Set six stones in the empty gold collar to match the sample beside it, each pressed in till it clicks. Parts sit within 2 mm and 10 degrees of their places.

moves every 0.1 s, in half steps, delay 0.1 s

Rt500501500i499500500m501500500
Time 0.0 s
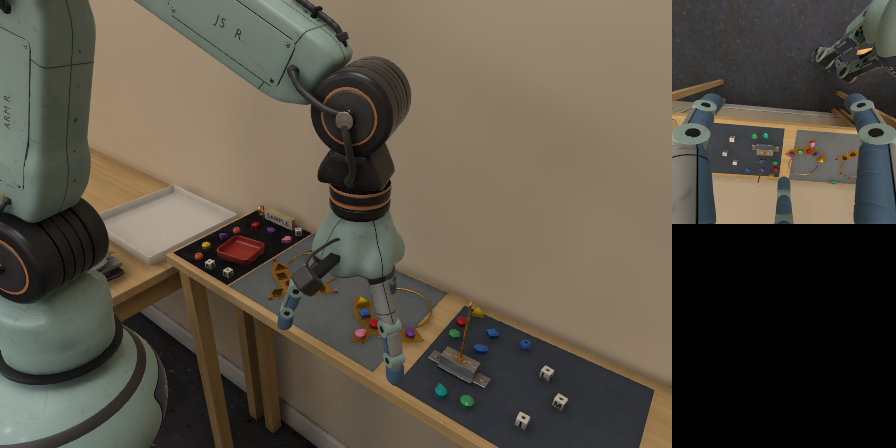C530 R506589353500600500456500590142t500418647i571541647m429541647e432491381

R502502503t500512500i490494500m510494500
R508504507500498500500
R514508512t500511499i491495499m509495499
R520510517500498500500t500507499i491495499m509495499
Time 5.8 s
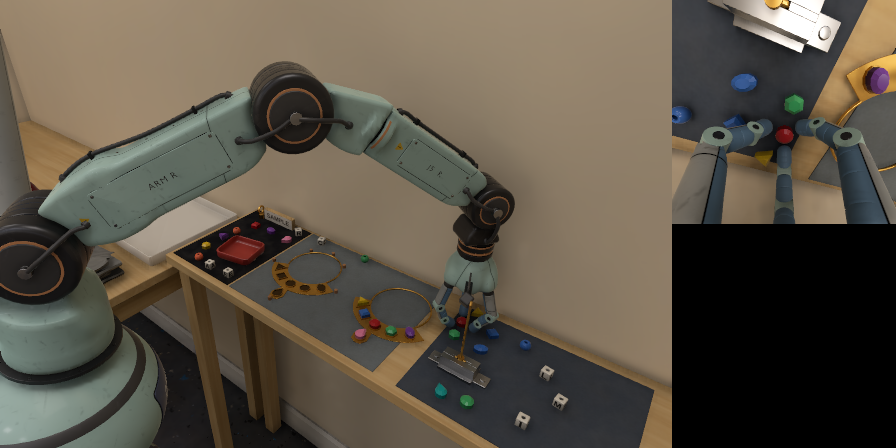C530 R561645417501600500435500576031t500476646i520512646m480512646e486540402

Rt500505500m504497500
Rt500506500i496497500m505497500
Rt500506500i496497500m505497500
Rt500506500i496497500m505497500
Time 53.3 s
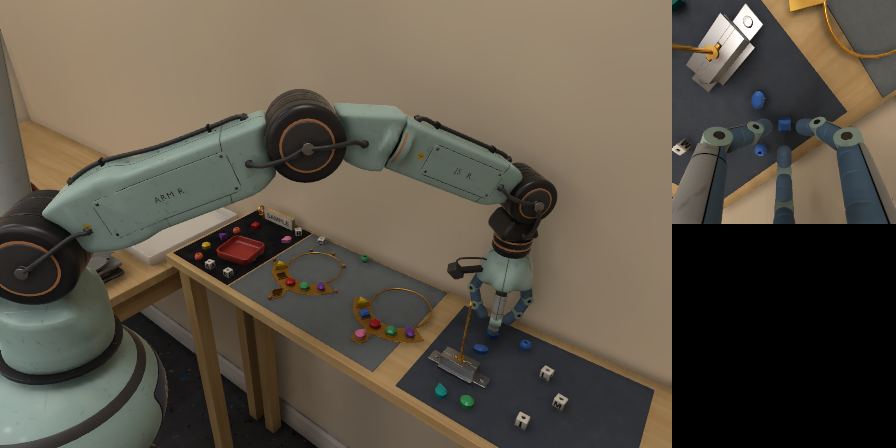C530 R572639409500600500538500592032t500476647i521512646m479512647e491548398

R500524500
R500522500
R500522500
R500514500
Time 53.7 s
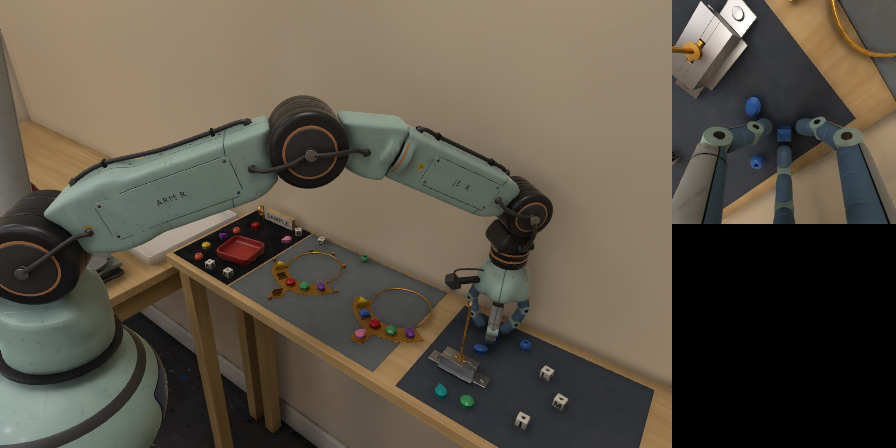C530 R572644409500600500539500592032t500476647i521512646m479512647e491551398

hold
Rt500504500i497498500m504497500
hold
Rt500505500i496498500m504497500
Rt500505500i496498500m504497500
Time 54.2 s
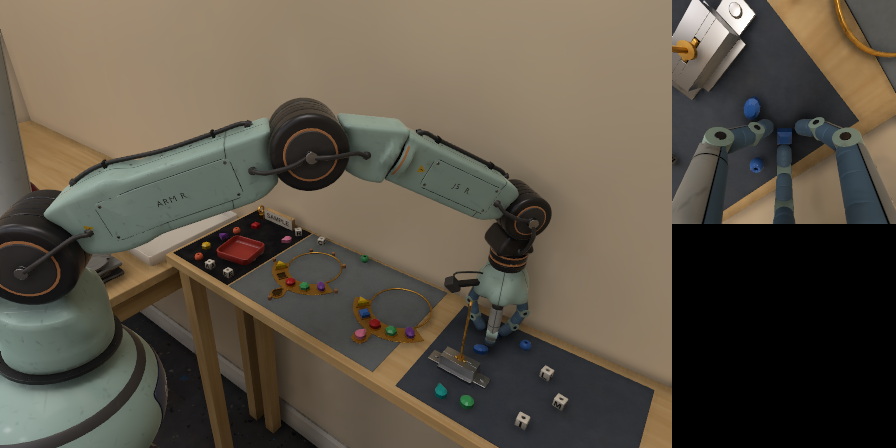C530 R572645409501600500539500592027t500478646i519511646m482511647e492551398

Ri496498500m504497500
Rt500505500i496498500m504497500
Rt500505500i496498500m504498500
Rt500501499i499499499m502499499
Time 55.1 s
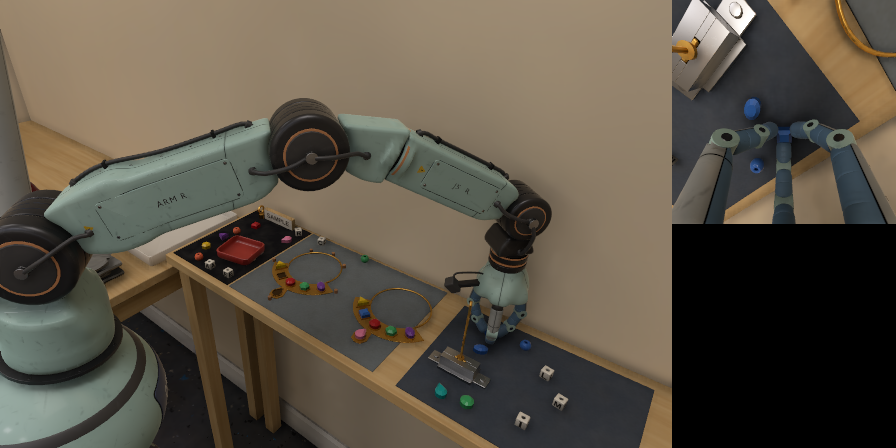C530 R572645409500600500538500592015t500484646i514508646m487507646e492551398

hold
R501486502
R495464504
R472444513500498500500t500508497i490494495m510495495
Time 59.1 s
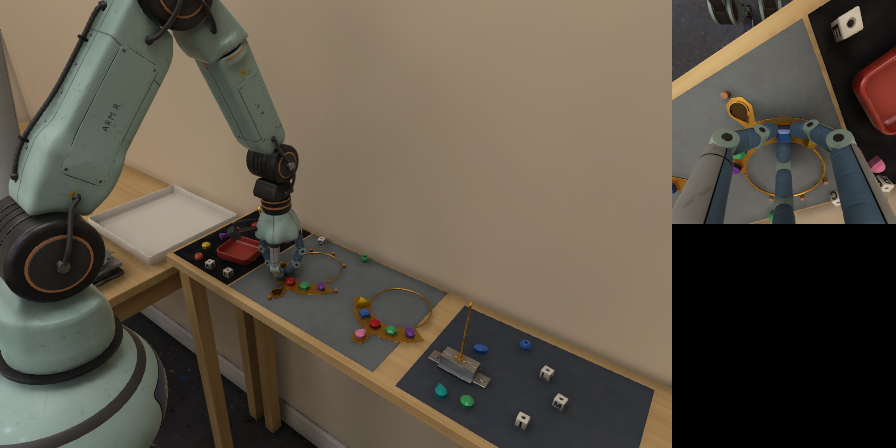C530 R472644454501600500511500599015t500484646i514508646m488507645e445506421

Rt501508497i491493495m506496497
Rt501509496i490492494m508495496
Rt501510495i488491493m510494495
hold
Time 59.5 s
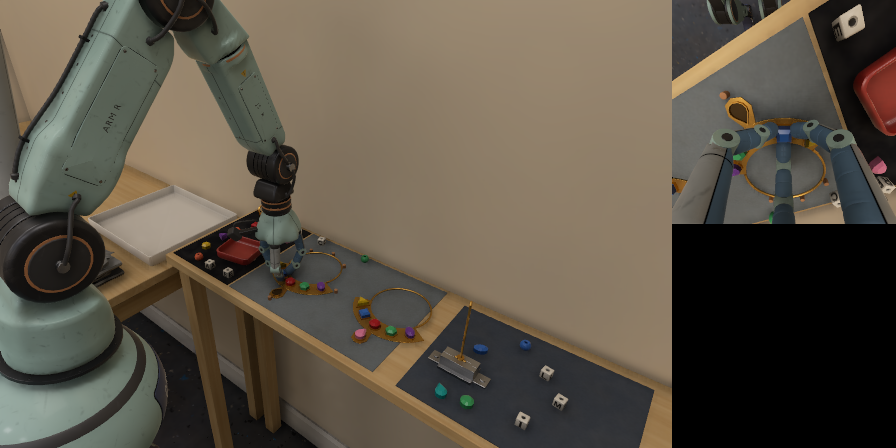C530 R472645454501600500511500599015t500484646i514509646m488506645e445506421

Rm509495495
Rt500507497i491493495m507496497
Rt500502499i497497499m502499499
Rt500499500i501500500m499500500
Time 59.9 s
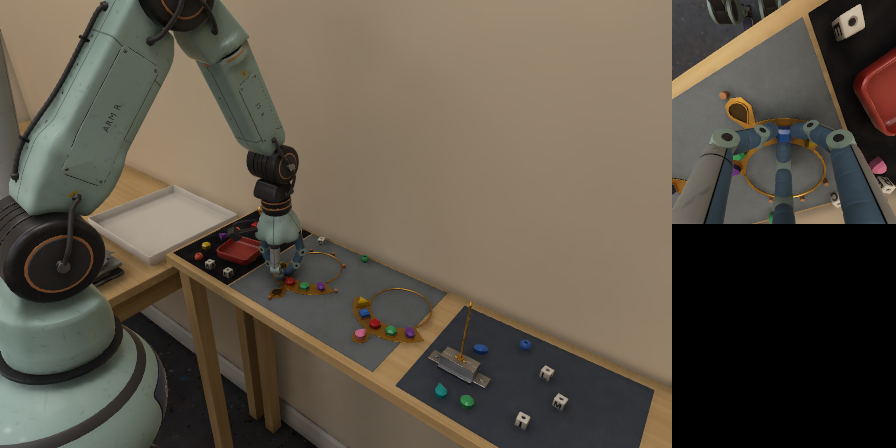C530 R472645454501600500511500599014t500484646i514509646m488506645e445506421

Rt500497500i503502500m497502500
Rt500497500
hold
R499500498
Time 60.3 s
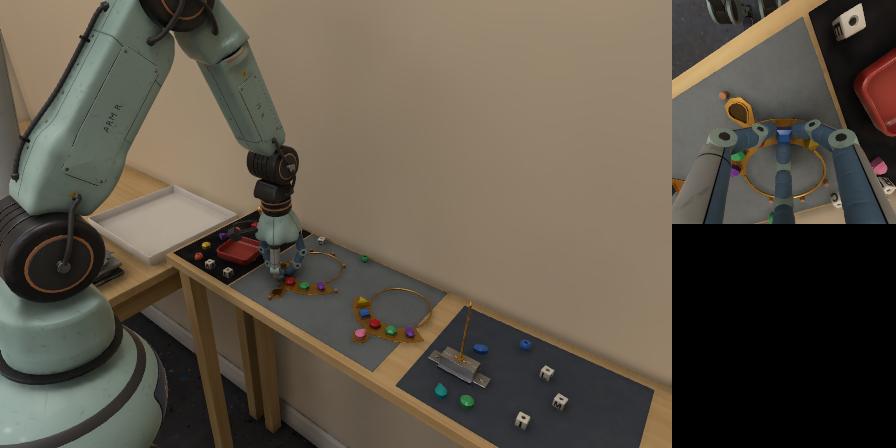C530 R472645454501600500511500599019t500482645i516510645m486508645e445507422

R499494498i502500501
R500486500t500502501i499498501m502499501
R500480500501500502500i498498501
R500478500t500503501i497498501m503499501
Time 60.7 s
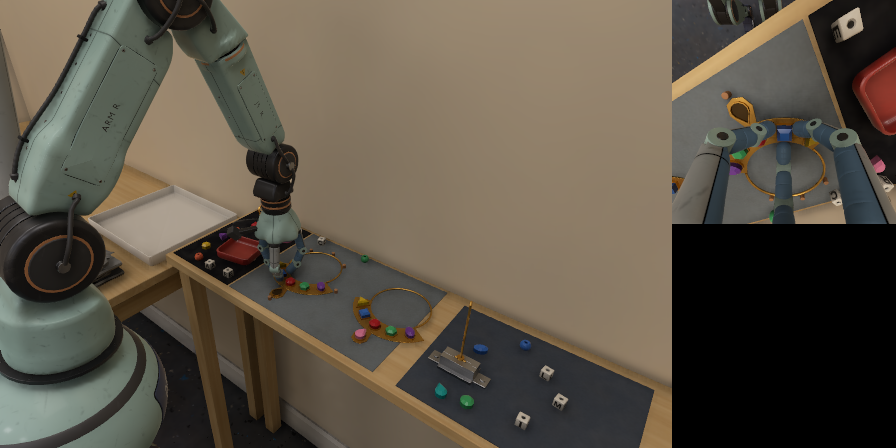C530 R472644454501600499511500599021t500481646i517510646m485508646e444506421

R501484502t500504500i496498500m504498500
R500494500t500505500i495497500m504498500
R500498500t500505500i495497500m505497500
R500498500t500505500i495497500m504498500
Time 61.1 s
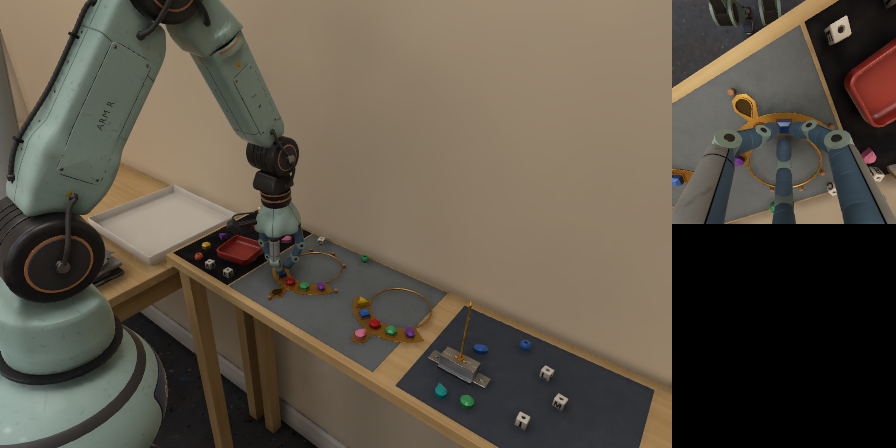C530 R472640454500600500511500599014t500485647i514508647m488507647e443504419

Rt500505500i495497500m505497500
Rt500505500i495497500m505497500
Rt500505500i495497500
R500502500t500501499i497499498m503498498
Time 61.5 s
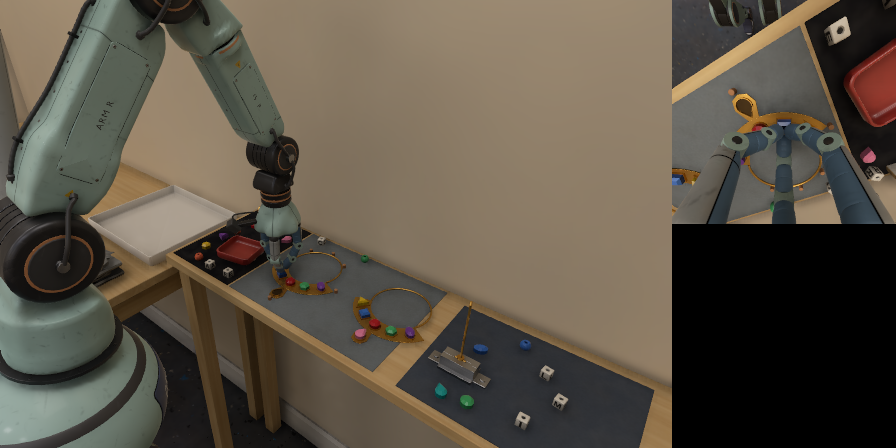C530 R472640454500600500511500599002t500491647i508505647m493504647e443504419

R500504500t500505498i493496496m507496496
R500504500i493496496
R500506500
R500510500t500505498
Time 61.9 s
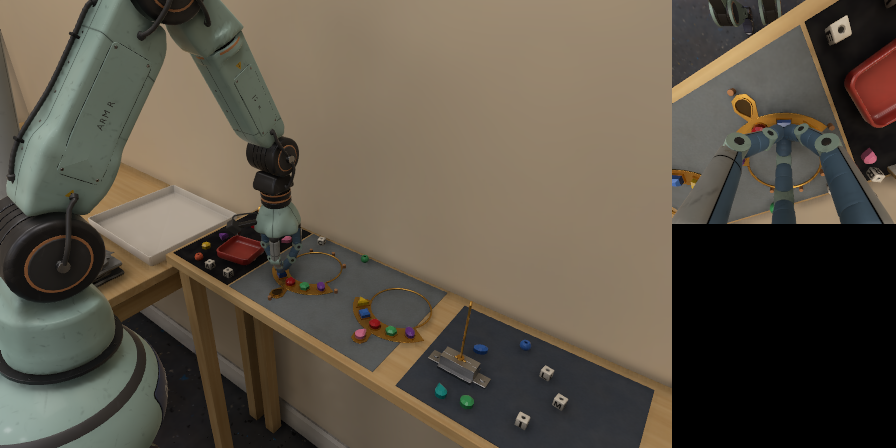C530 R472641454500600500511500599000t500492647i507504647m494503647e443504419

R500518500
R500526500
R502534499t500507496i491496495m510495494
R500542497i491496496
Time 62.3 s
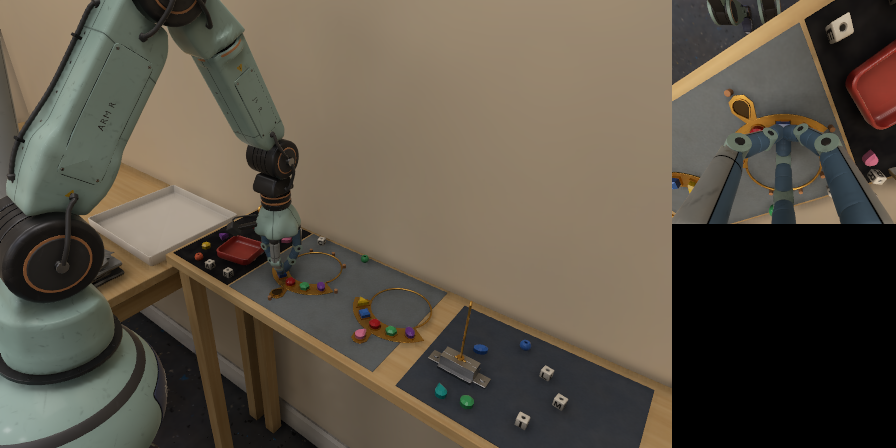C530 R472642455501600500511499599000t500492647i506503646m494503648e444505420

R500544497
hold
R500542500
hold
R500538500
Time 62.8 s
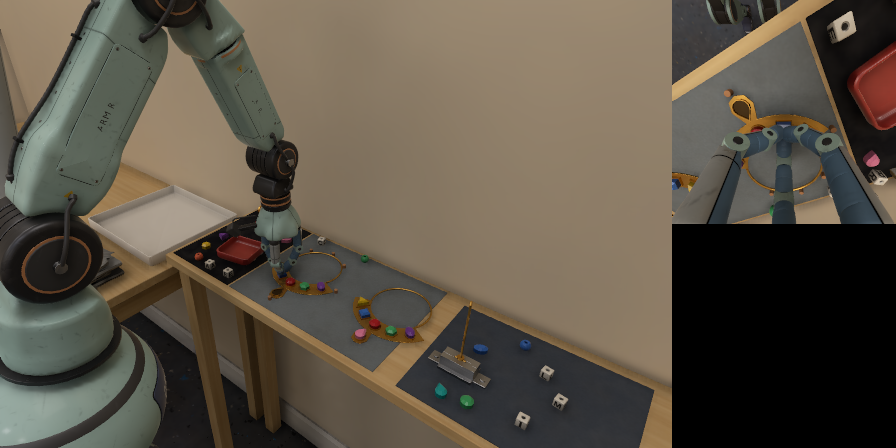C530 R472642454501600501511499599000t500492646i505503645m493504647e444505420

R500518500
R500496500i493496498m510494496
R500478500t500502499i498499499m505498498
R499464506500502500500t500492500i507505500m494504499
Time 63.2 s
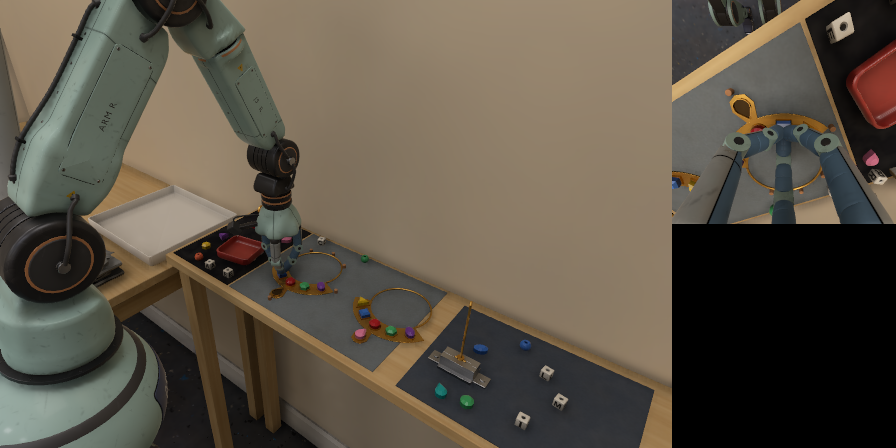C530 R472641455500600500511500599000t500492647i506503647m494503647e443505419

R498462534500508500500t500485500i514508500m487508499
R497466567500516500500t500486500i513508500m486508499
R497480587500524500500
R496492595501530502500
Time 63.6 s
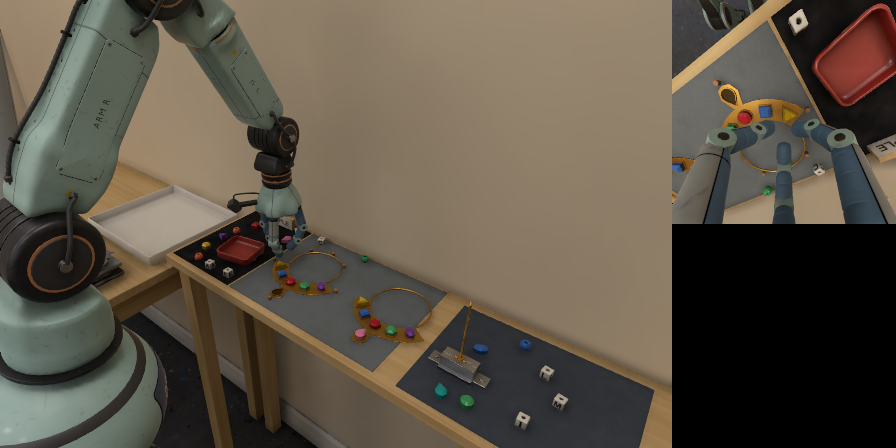C530 R472633464501600500520500598025t500478647i517510646m483510646e440503419

R496500595501532502500
R496506588500532500500
R497516572500534500500
R499522556503532500500
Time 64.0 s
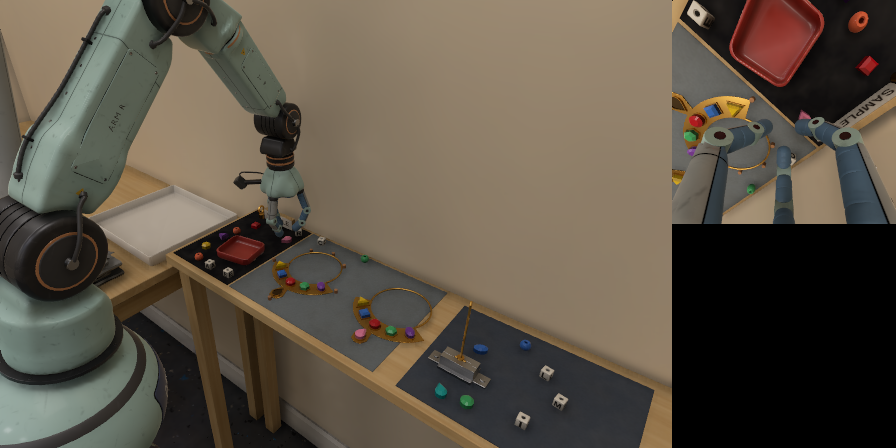C530 R472633482500600499540501592031t500477647i520511646m479512646e441509430

R501522532503526500500
R500518510502518499500
R500512503
R500504500500502500500
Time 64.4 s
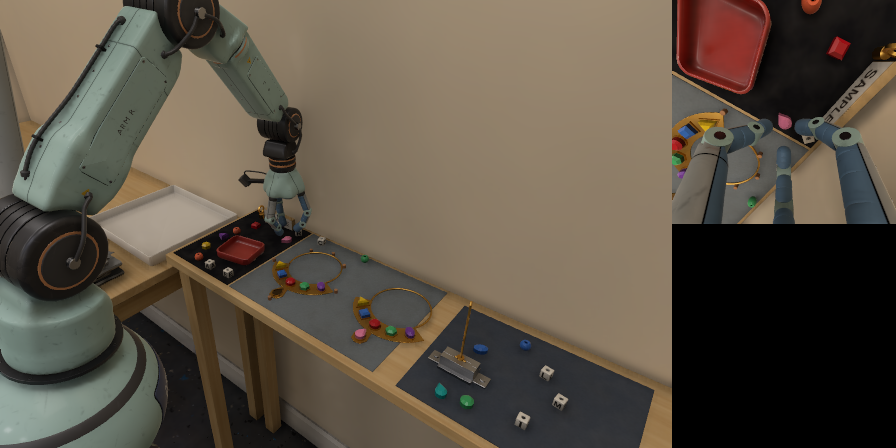C530 R472638490500600500558500581031t500477647i520511646m479512646e442514436

hold
hold
hold
R497510500t500502500i498499500m501499500
R497522500t500506498i494497498m506497498
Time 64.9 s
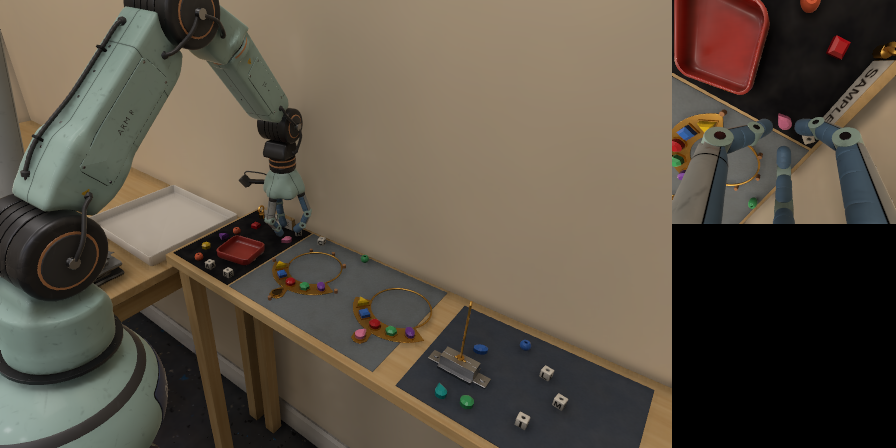C530 R472638490500600500559500581031t500477647i520511646m479512646e442515436

R499526498503500500500t500502500i498499500m501499500
R500524500t500505498i494497498m506497498
R499524498t500500501i499500500m500500501
R500522500t500498501i502501501m499501501
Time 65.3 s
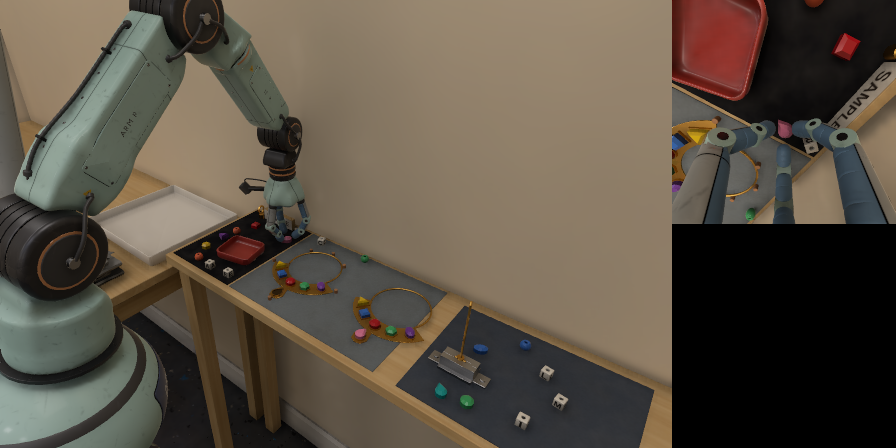C530 R472643490500600501559499581023t500480646i516509646m482510645e444517437

R500514500t500497501
Rm499501501
Rt500503501i497498501m503498501
hold
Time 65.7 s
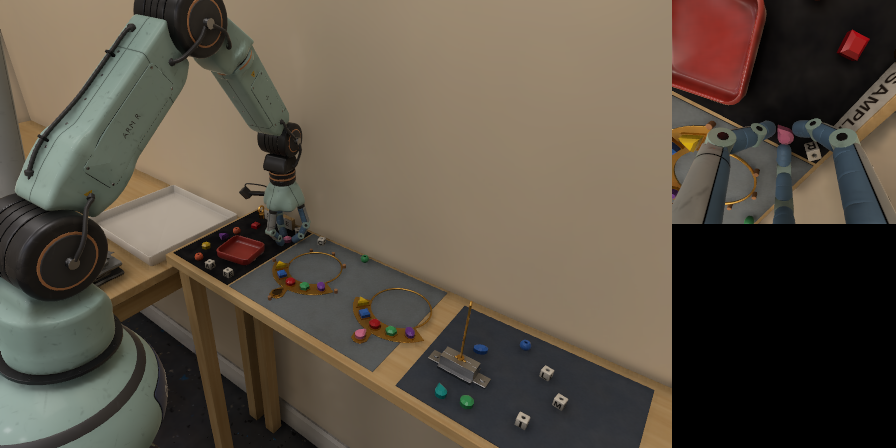C530 R472645490500600501559499581023t500481646i517510646m482510646e444518439

Ri496498500m504498500
Rt500505500i495497500m505497500
Rt500505500i499499500m501500500
Rt500501499i499499499m501499499
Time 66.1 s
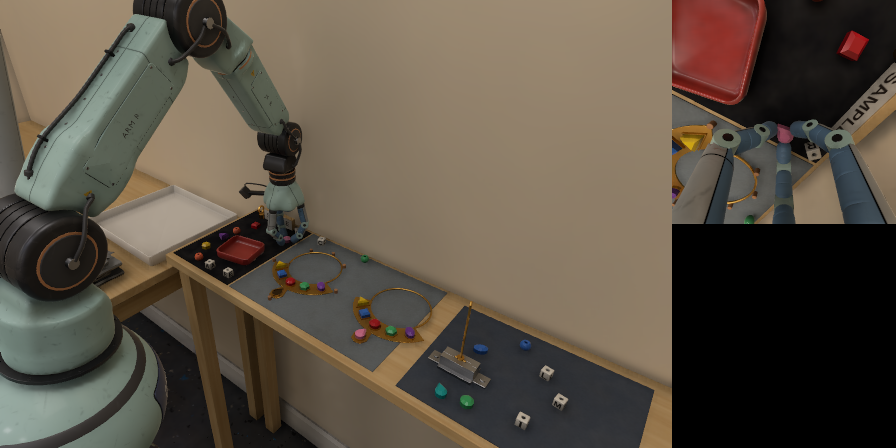C530 R472645490500600501559499581017t500484647i514508647m485508647e444518438

Rt500504497i493496496m507497496
Rt500508496i488493494m512493494
Rt500511495i485492492m515492492
Rm514493493
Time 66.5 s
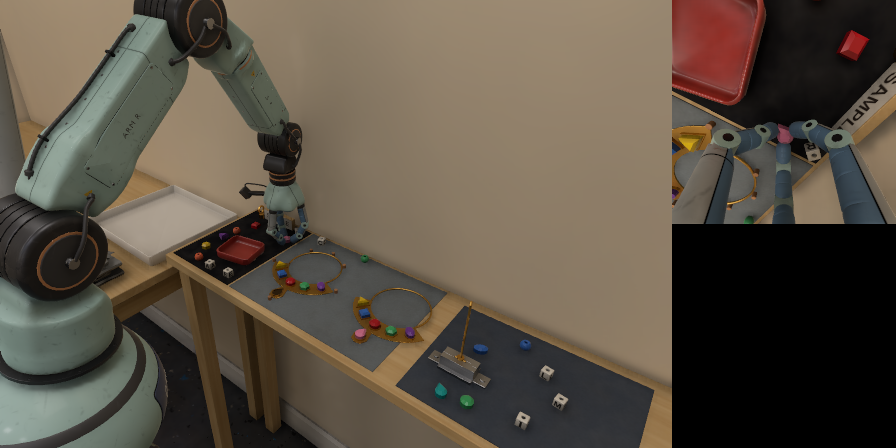C530 R472645490500600501559499581015t500485646i514508646m486507646e444518439

hold
Rt500509496m514494493
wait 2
R502502499
R502498499498502501500
R500492500500510500500
R500484500500520500500t500505498i490495495m511497496
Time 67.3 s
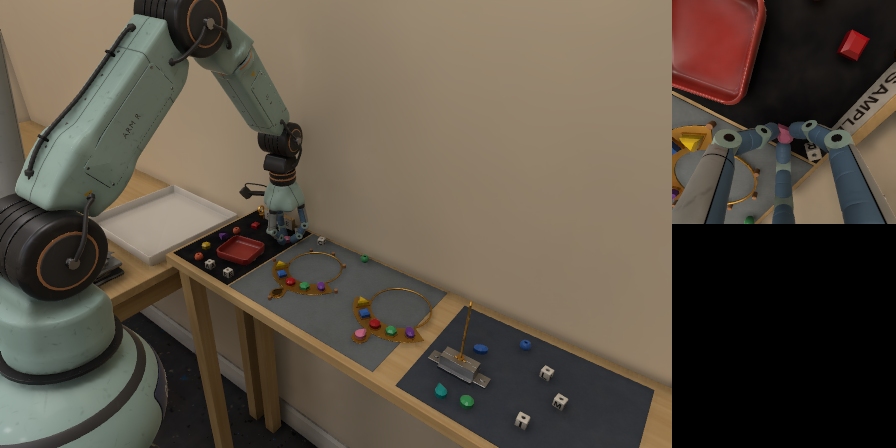C530 R472645490499600500559500581014t500486646i513508646m486507646e444518438

R499478498500528500500
R499478498500534500500
R499474496500536500500t500506497
R500472490500536500500
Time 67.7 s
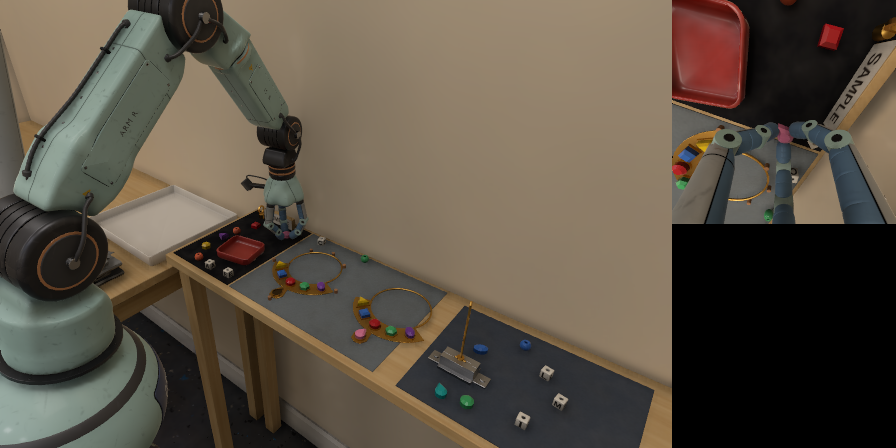C530 R472641490500600501574500567015t500485646i514508646m486508647e443516437

R500474480500536500500
R501478474500536500500
R502482469498536501500
R501486467498536501500
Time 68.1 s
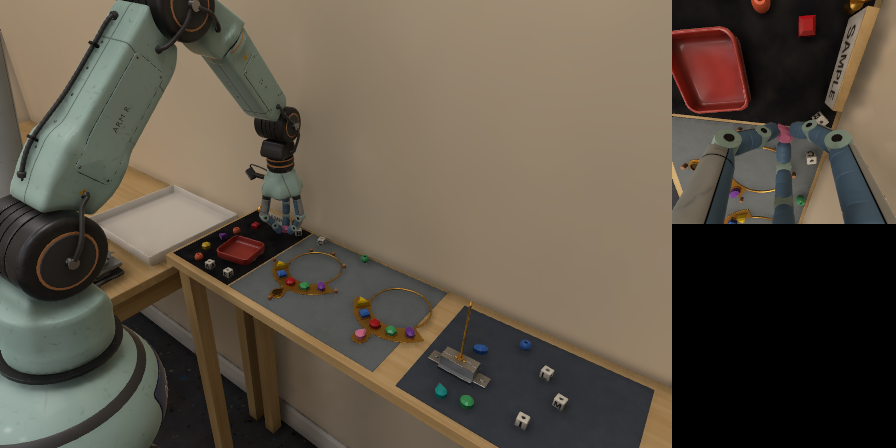C530 R471635486500600501590499544015t500485646i514508646m486508647e441511432

R499490466500536500500
R501494464500536500500
R501496464500536500500
R500498463498536501500
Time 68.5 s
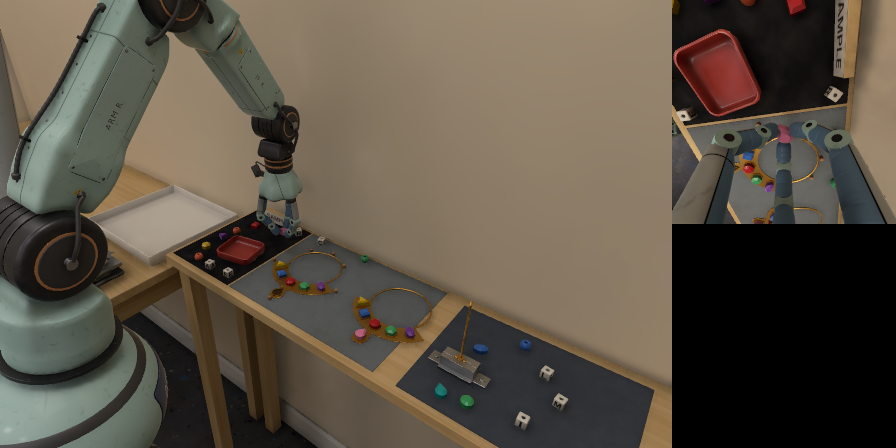C530 R471633478500600501598500518015t500485646i514508646m486508647e440507427

R500498463498536501500
R501498464500536500500i489495495m512497494
R501500464499536498500
R500500463499536498500
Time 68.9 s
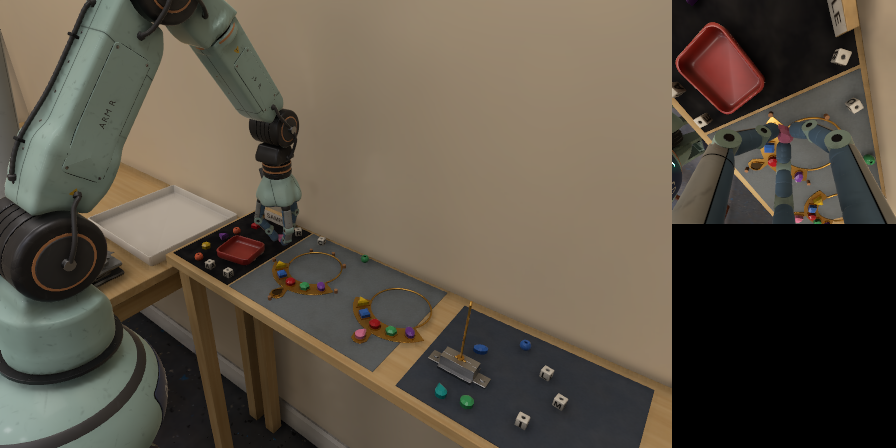C530 R471633471500600500600500494015t500485646i514508646m486508647e440504422

R500500463500536500500
R501500464500536500500
R501500464500536500500
R501500464500536500500
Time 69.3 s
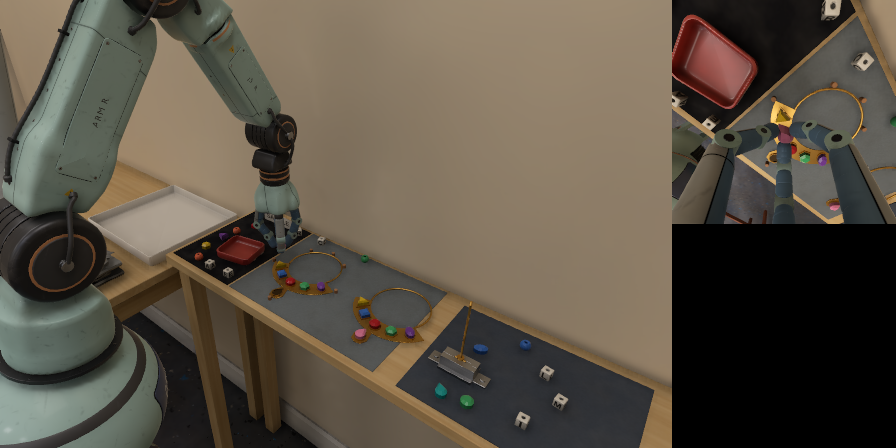C530 R471633463501600500594500466015t500485646i514508647m486508646e439502418

R501500464500538500500
R500502463498536501500
R500504463498536501500
R501504464500536500500
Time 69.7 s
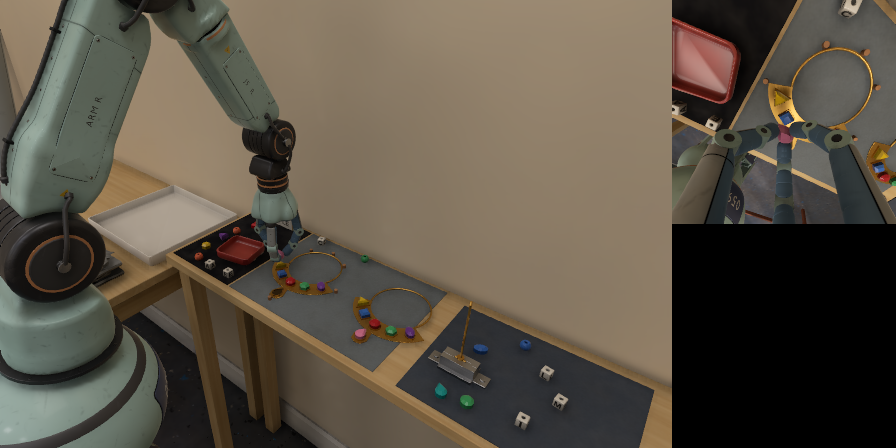C530 R471633455501600500581500441015t500485646i514508647m486508646e438500414

R501506464500536500500
R501508467500536500500t500505498i488495494
R501510472499536498500
R499512476499536498500
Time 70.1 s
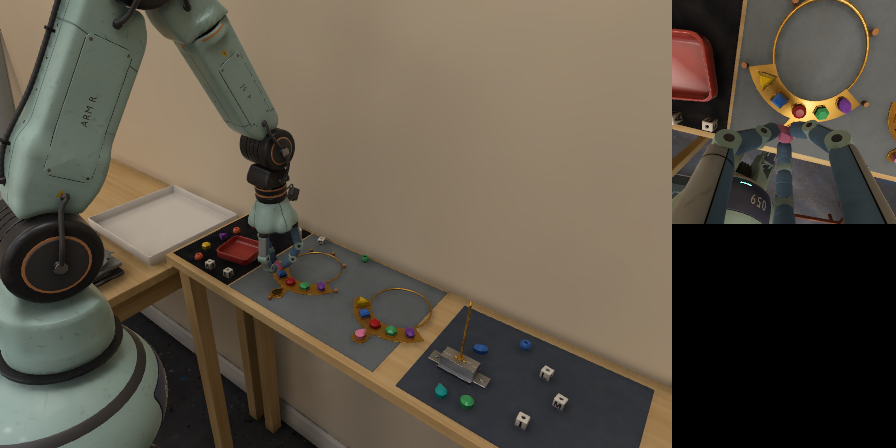C530 R471634446500600500559500419015t500485646i514508647m486508646e438499411

R500514480500536500500
R501516482500536500500
R500516487500536500500
R500516493500536500500
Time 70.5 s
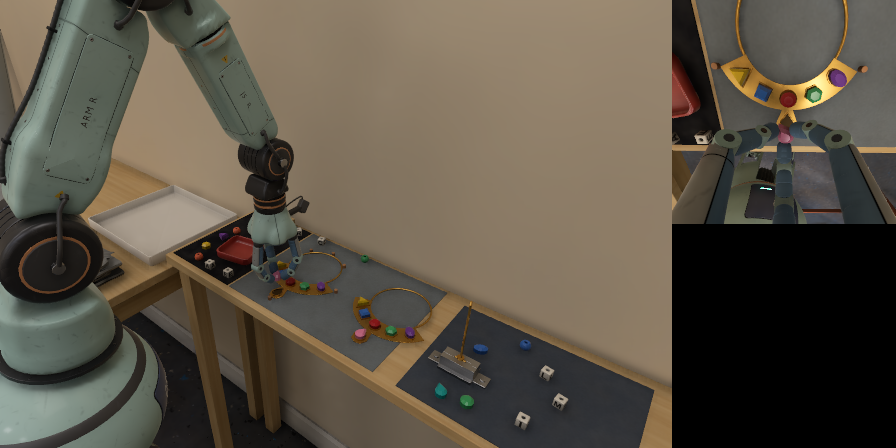C530 R471637441501600500534500406015t500485646i514508646m486508646e440499411

R501516494500536500500
R500514497500536500500
R499510498500536500500
R499510498500534500500
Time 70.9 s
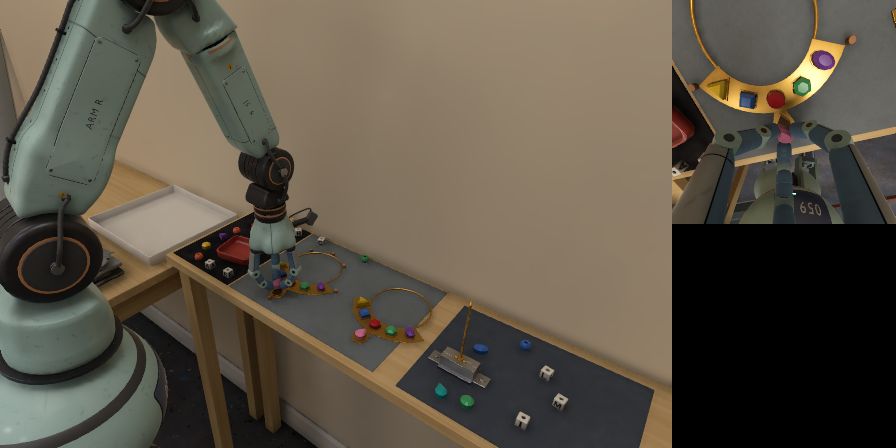C530 R471641440501600500507500400015t500485646i514508646m486508646e442501412

R500508500500526500500
R500504500500520500500
hold
R500500500
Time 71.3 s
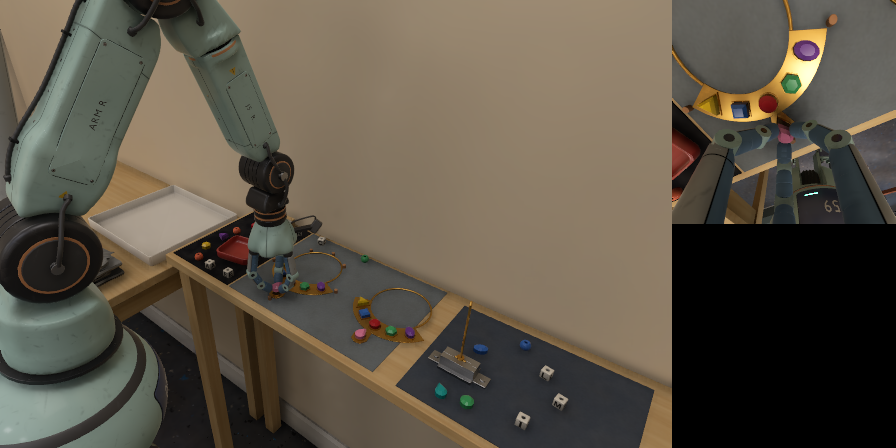C530 R471642440500600500485500401015t500485646i514508646m486508646e443502413

R500500500500500500500
hold
Rt500504499i487495494
hold
hold
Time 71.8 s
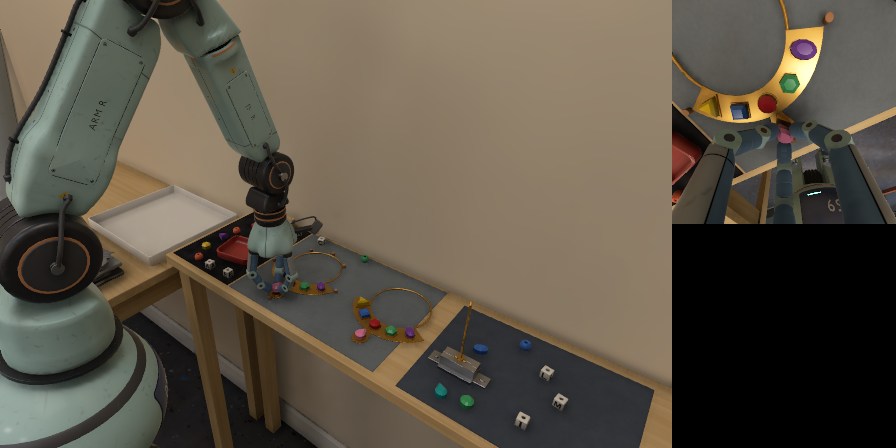C530 R471642440500600500484500401015t500485646i514508647m486508646e443502413

R501504502498502501500
R502508503495504504500
R502508503
R501508502t500505497i486495493
